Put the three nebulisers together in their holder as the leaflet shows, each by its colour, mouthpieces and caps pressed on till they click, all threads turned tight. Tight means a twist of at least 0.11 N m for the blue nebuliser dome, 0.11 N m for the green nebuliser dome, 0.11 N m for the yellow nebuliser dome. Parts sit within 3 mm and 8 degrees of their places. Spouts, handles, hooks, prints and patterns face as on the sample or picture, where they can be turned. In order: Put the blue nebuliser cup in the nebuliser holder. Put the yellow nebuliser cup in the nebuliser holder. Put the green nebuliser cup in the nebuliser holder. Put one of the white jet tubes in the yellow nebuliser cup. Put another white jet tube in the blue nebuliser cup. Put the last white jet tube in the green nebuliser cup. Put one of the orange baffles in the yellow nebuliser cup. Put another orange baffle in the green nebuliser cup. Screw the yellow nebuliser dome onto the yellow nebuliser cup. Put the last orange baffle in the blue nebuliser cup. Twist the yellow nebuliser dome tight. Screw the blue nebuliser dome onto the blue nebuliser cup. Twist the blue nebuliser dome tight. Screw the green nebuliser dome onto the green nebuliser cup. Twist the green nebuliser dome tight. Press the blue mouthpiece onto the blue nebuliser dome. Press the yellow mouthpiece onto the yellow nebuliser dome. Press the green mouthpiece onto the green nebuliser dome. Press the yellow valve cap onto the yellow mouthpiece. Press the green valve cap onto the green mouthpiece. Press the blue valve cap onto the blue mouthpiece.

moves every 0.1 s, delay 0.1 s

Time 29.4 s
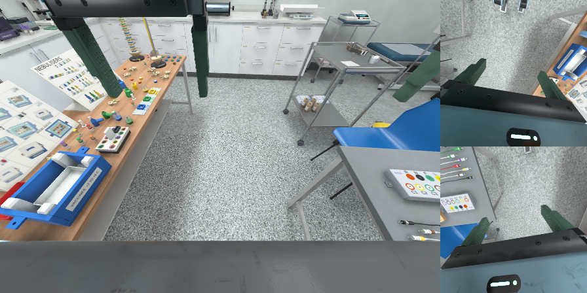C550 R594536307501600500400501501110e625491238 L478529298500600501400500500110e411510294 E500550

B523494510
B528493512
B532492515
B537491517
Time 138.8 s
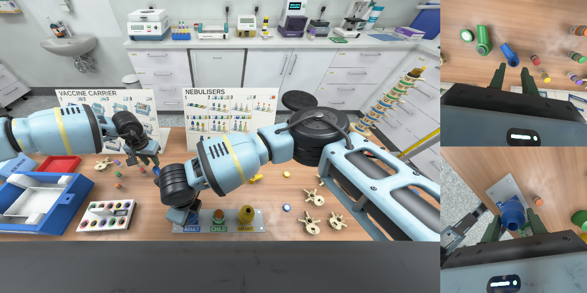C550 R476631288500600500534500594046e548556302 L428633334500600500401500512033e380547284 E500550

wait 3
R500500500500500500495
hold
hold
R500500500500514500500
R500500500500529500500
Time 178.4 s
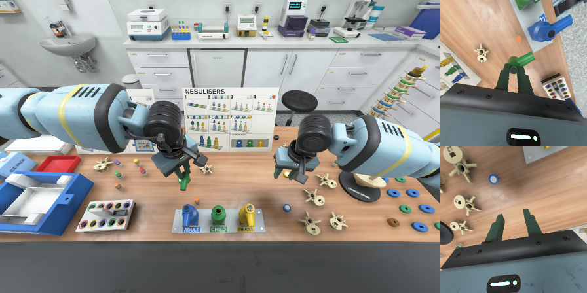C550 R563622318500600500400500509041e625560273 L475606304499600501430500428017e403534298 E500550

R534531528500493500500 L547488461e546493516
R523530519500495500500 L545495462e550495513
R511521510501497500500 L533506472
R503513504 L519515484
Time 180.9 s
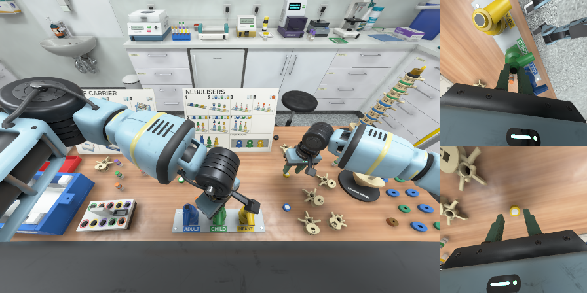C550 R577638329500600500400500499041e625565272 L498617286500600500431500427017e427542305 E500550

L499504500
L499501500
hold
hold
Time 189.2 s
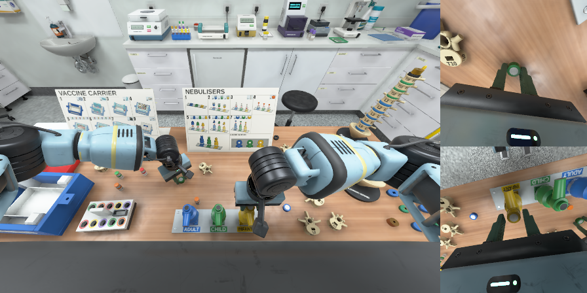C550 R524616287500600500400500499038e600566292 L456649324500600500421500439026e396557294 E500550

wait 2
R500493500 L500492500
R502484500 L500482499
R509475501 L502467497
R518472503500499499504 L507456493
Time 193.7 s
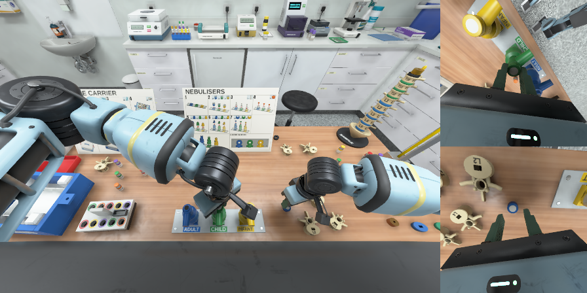C550 R566640295500600500404500473042e631566262 L498617286500600500421500439037e427542304 E500550

R501518499
R500513500
R500509500
hold
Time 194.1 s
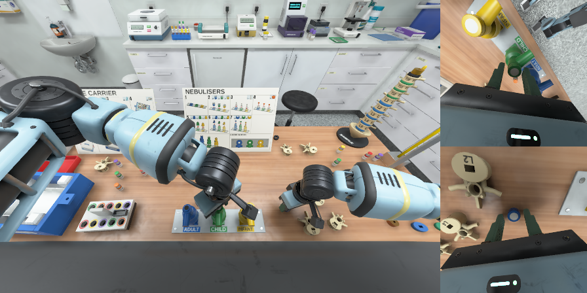C550 R566648295500600500404500473042e630569262 L498617286500600500421500439038e427542304 E500550

R500502500
R500501500500500500472
hold
hold
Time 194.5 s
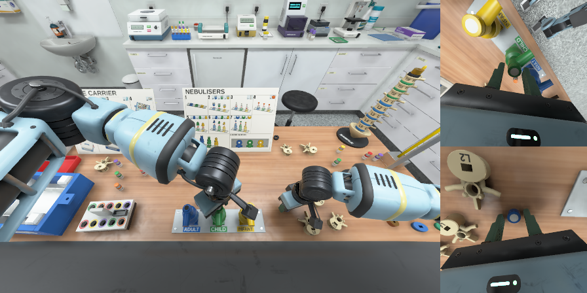C550 R566648295500600500404500473042e630569262 L498617286500600500421500439038e427542304 E500550

hold
hold
hold
hold
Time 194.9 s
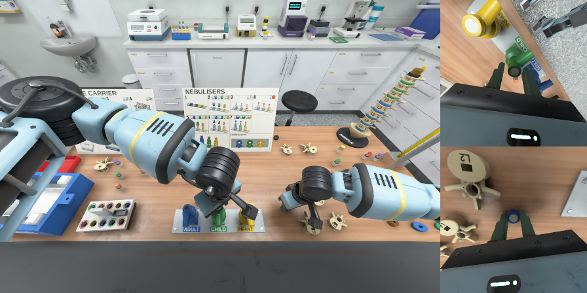C550 R566648295500600500404500473026e630569262 L498617286500600500421500439038e427542304 E500550

hold
R500491500 L495493503
R500479500 L488486507
R500461500 L472484515e466486493
R500447500 L455487524e448487487
R492439499e503476506 L442491526e438490479
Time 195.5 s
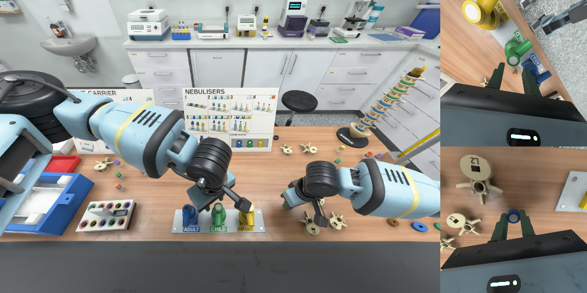C550 R566636295500600501404500473026e633563261 L489611291500600500421500439038e412537301 E500550

R482442497e495479516 L437495522e436495472
R464454495e480489533 L435495513500500500500e437497466
R447467493 L433496504e437499458
R438477492 L433496496e441500451
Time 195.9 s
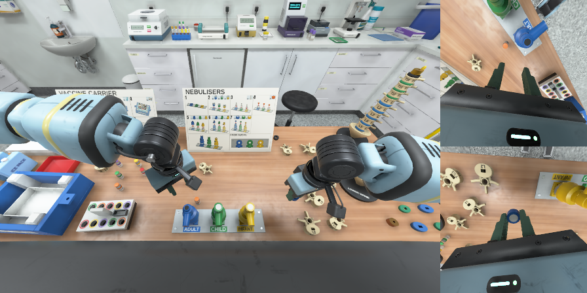C550 R554613294500600500404500473026e625557274 L461609298500600500421500439038e384535287 E500550

R435482493 L433496491e445502444
R435485492 L433497487e448506436
R435484491 L433496486e455510430
R435484492 L434496487e464512428
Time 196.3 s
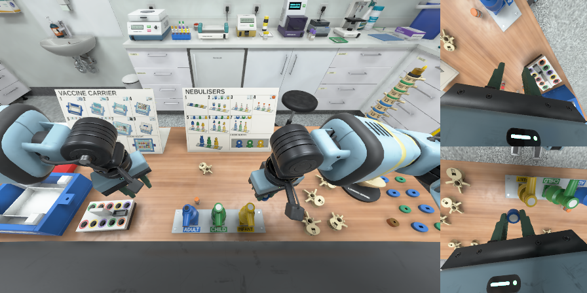C550 R523604291501600501404501473026e598557294 L429607293500600500421500439038e362538259 E500550

R434484492499500501500 L435498488500500500500
R435485492 L445502489
R436486491 L458504492
R436495492 L474506495
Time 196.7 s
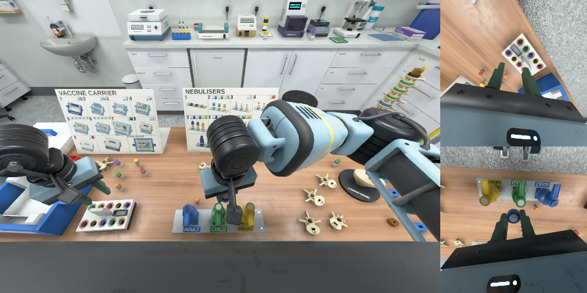C550 R498598288500600500404500474026e568555303 L407607289501600500421501439038e353544233 E500550

R441506493 L488505498
R462517495 L496504499
R484523498 L499503500
R496519500
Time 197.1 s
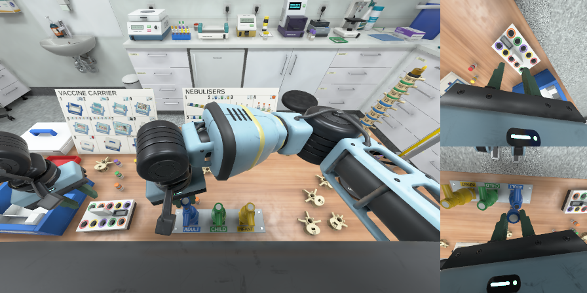C550 R477604286500600500404500474026e551557302 L402609288500600500421500439038e353545230 E500550

R500511500
R500505500
hold
R500501501
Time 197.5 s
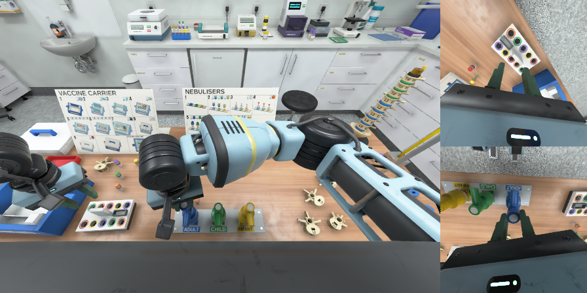C550 R476607286500600500404500473026e551559302 L402609288500600500421500439038e353545230 E500550

R501501501
hold
hold
hold
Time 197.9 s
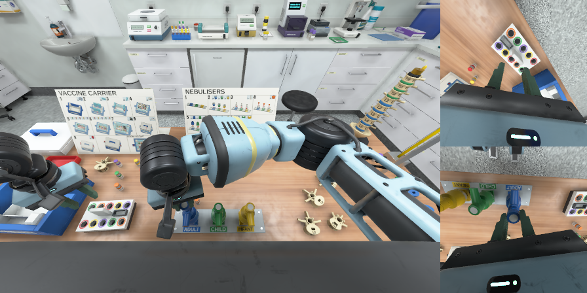C550 R477607286500600500404500473026e551559302 L402609288500600500421500439038e353545230 E500550

R500507502
R499513505
R500515504
R500514502e501503499
R500513500
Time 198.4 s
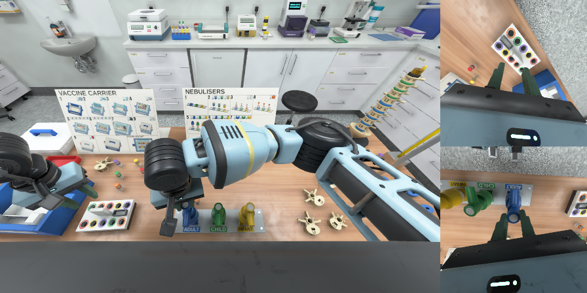C550 R477613287500600500404500473026e551562301 L402609288500600500421500439038e353545230 E500550

R500511500
R500510500
R500509500
R500509500
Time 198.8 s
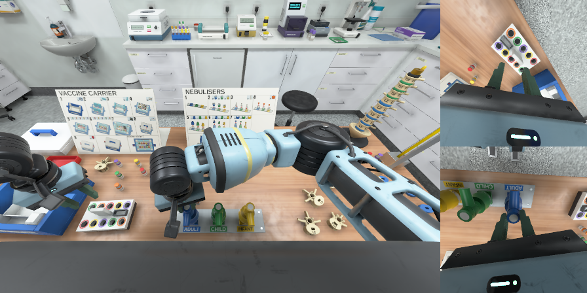C550 R476617288500600500404500473026e552564301 L402609288500600500421500439038e353545230 E500550

R500510500
R500510500
R501510500
R501507500
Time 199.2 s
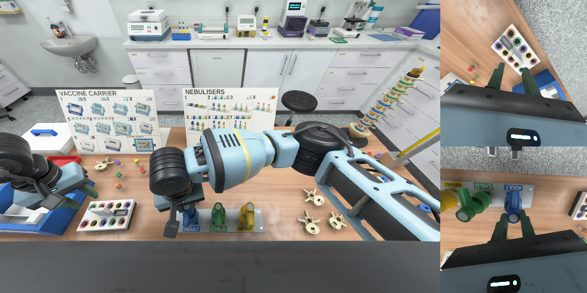C550 R476617288500600501404500473026e551564301 L402610288500600500421500439038e353545230 E500550

R501505500
R501502500
R501500500
L500500500
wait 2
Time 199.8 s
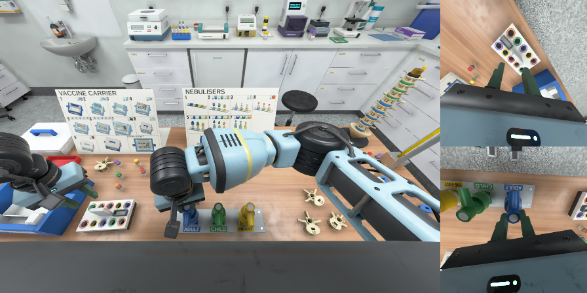C550 R476617288500600500404500473026e552564301 L402609288500600500421500439038e353545230 E500550

R500500500500500500512
hold
hold
hold
R501495500
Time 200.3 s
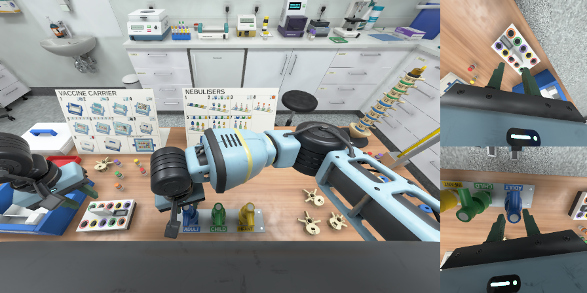C550 R476617288500600500404500473038e552564301 L402609288500600500421500439038e353545230 E500550

R503487500
R514479502
R532472503
R549472506500500499522
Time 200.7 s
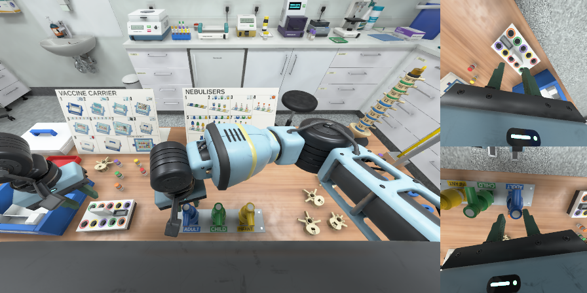C550 R481610288499600501404500473038e559560303 L402609288500600500421500439038e353545230 E500550

R559480507e557487501
R564486507e565489495
R566488507e568491488
R566488508
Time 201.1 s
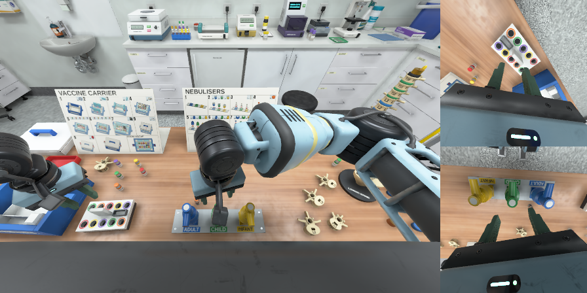C550 R506601290500600501404500473060e585555300 L402609288500600500421500439038e353545230 E500550

R566490508
R566490507
R566490507
R560493507
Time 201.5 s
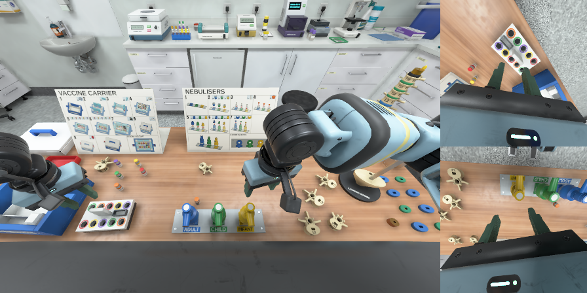C550 R535596293499600500404499473060e614552285 L402609288500600500421500439038e353545230 E500550

R549497506500500499500
R535501504e528494471
R519504503
R509505502
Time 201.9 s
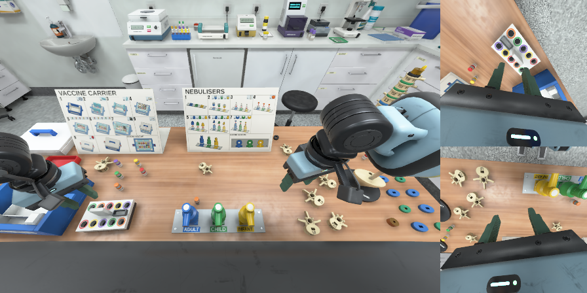C550 R554595295500600500404499473060e627550273 L402609288500600500421500439038e353545230 E500550

R503504501
R501502500
hold
R500501500
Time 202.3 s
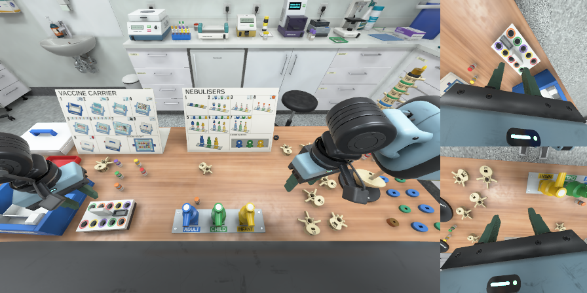C550 R555596295500600500404500473060e628550272 L402609288500600500421500439038e353545230 E500550

hold
hold
hold
hold
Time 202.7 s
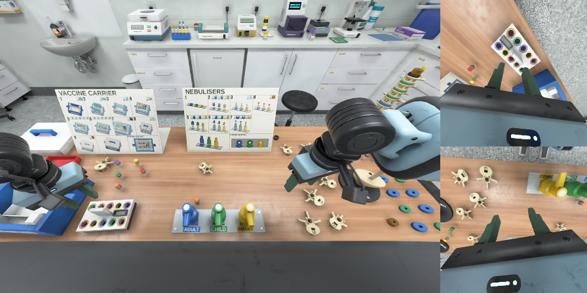C550 R555596295500600500404500473060e628551272 L402609288500600500421500439038e353545230 E500550

hold
hold
hold
hold
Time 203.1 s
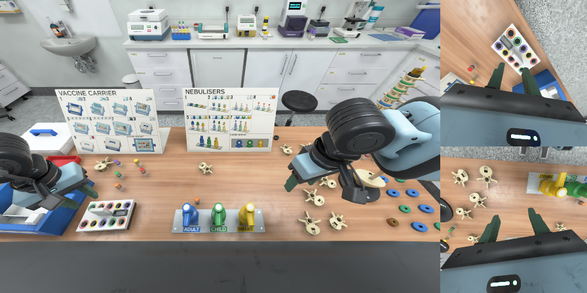C550 R555596295500600500404500473060e628551272 L402609288500600500421500439038e353545230 E500550

done
